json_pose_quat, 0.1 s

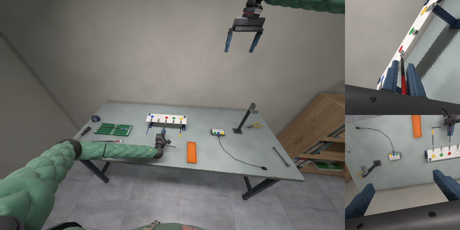R 800 -298 741, 0 0 -100, 0 100 0, 110. L 791 103 121, 99 -14 2, -2 -31 -95, 16. Camera 150 2 881, 74 3 -67, 4 -100 0
{"right": {"position": [0.800, -0.298, 0.741], "rotation": [0.001, 0.000, -1.000, 0.000], "gripper": 0.110}, "left": {"position": [0.791, 0.103, 0.121], "rotation": [0.377, -0.537, 0.449, -0.607], "gripper": 0.016}}

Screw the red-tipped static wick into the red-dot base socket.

{"left": {"position": [0.790, 0.104, 0.121], "rotation": [0.223, -0.623, 0.283, -0.694]}}
